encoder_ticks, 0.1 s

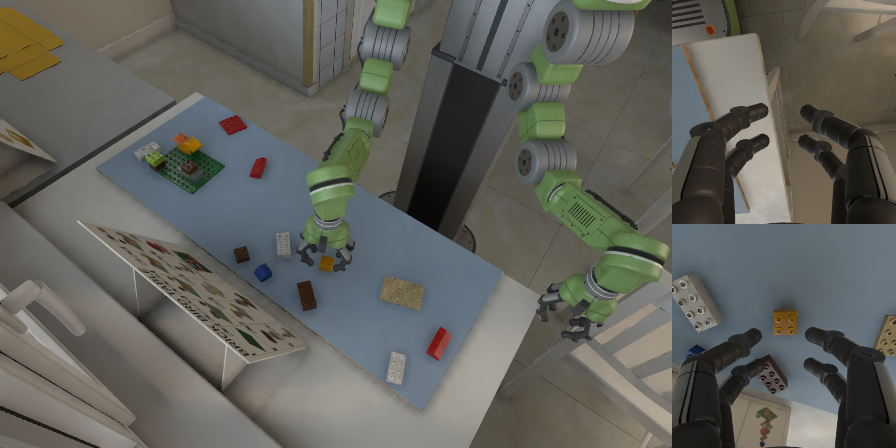R joints -20 16 31 63 124 142 29, 547 -33 77, 0 0 -100, -41 91 0, 43, tips 19 -30 147, 18 30 146, -18 30 146, -18 -30 146. L joints 41 -19 68 65 118 150 -22, 377 451 101, 0 0 -100, 16 99 0, 32, tips 18 24 146, 18 -24 147, -18 -24 146, -18 24 146. Torso joints 662. Base. Camera 973 250 919, -50 -31 -81, -59 81 6
1826,2233,2396,2768,3458,3669,2381,43,19,-30,147,18,30,146,-18,30,146,-18,-30,146,2510,1831,2816,2787,3393,3754,1802,32,18,24,146,18,-24,147,-18,-24,146,-18,24,146,662,0,0,2048

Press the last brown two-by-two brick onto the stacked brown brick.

1824,2253,2335,2772,3509,3599,2452,43,19,-29,147,18,29,146,-18,30,146,-18,-30,146,2468,1869,2794,2777,3380,3770,1870,32,18,24,146,18,-24,147,-18,-24,146,-18,24,146,662,0,0,2048
